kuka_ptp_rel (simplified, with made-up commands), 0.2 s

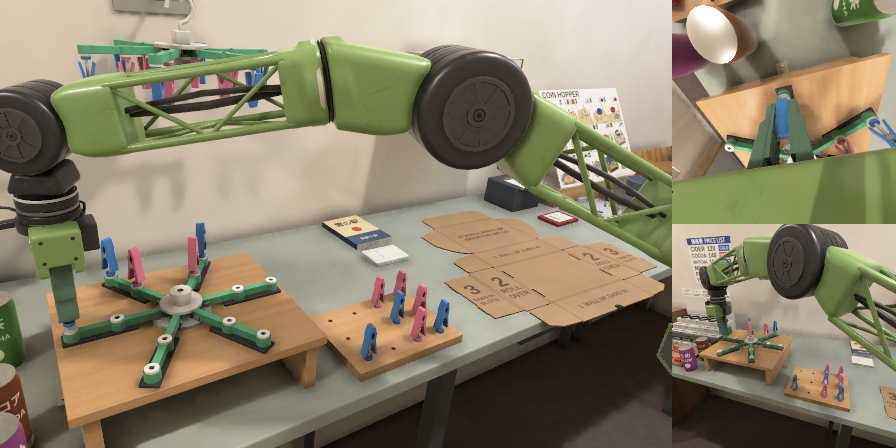R joints -12 61 41 0 79 -27, 1118 234 125, 0 0 -100, 63 -77 0, 12. Torso joints 553. Base. Camera 751 712 497, 8 -92 -40, -99 -11 7

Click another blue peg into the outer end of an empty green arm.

PTP_REL {A1 0.01, A2 0.30, A3 0.56, A4 0.00, A5 -0.82, A6 -0.01}
GRIP(0.0)
